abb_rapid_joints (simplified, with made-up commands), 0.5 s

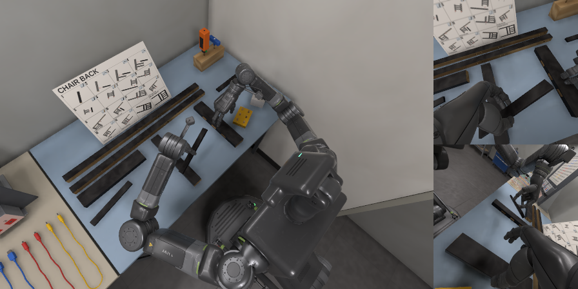R joints 63 41 -29 96 94 -100 -45, 479 -206 113, 0 1 -100, 1 100 1, 82, tips 15 -2 124, 24 95 126, 6 95 125, -10 40 66, -21 39 59. L joints 79 27 -54 108 72 -101 86, 455 28 128, -39 -38 -83, -89 -7 45, 21, tips 14 -28 124, 23 -64 125, 6 -64 125, -10 -42 56, -22 -41 51. Torso joints 201. Base. Camera 175 234 930, 25 -35 -90, -71 -70 7
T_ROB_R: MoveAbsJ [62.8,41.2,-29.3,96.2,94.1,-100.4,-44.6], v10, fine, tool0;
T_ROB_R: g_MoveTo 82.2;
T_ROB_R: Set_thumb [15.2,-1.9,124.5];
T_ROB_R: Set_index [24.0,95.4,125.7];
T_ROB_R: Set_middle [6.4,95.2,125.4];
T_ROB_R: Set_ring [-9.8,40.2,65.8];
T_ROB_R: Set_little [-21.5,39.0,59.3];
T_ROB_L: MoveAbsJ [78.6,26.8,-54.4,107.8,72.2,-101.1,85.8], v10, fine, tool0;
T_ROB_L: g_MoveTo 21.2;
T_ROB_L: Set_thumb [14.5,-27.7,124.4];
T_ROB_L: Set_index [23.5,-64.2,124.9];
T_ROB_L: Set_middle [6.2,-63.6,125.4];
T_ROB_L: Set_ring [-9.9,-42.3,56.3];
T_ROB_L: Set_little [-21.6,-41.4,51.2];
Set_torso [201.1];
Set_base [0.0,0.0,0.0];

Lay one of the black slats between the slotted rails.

T_ROB_R: MoveAbsJ [62.8,41.2,-29.3,96.2,94.2,-100.4,-44.5], v10, fine, tool0;
T_ROB_R: g_MoveTo 82.0;
T_ROB_R: Set_thumb [15.3,-1.9,124.5];
T_ROB_R: Set_index [24.0,95.6,125.6];
T_ROB_R: Set_middle [6.3,94.9,125.3];
T_ROB_R: Set_ring [-9.8,40.3,65.9];
T_ROB_R: Set_little [-20.7,38.9,59.2];
T_ROB_L: MoveAbsJ [82.2,16.5,-70.0,111.4,52.7,-102.2,88.9], v150, fine, tool0;
T_ROB_L: g_MoveTo 6.3;
T_ROB_L: Set_thumb [15.0,-41.8,120.5];
T_ROB_L: Set_index [22.8,-58.4,123.3];
T_ROB_L: Set_middle [5.8,-55.7,122.4];
T_ROB_L: Set_ring [-10.4,-41.9,56.8];
T_ROB_L: Set_little [-21.0,-40.6,51.8];
Set_base [0.0,0.1,0.0];
